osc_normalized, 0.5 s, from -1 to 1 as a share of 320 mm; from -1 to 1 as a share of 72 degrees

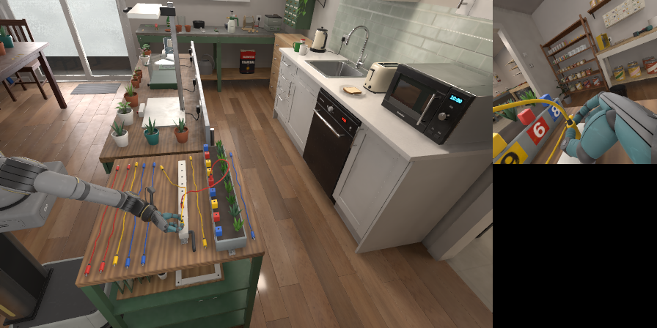R 648 -181 854, 94 5 -34, 6 -100 0, 3, tips 15 28 90, 15 48 92, 6 38 52. Base. Camera 696 -763 1595, 22 75 -63, 97 -24 6

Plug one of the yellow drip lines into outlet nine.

[0.004, 0.003, -0.040, 0.000, 0.000, 0.000, 1.00, 0.005, 0.022, -0.020, 0.005, -0.017, -0.020, 0.000, 0.000, 0.000, 0.000, 0.000, 0.000]
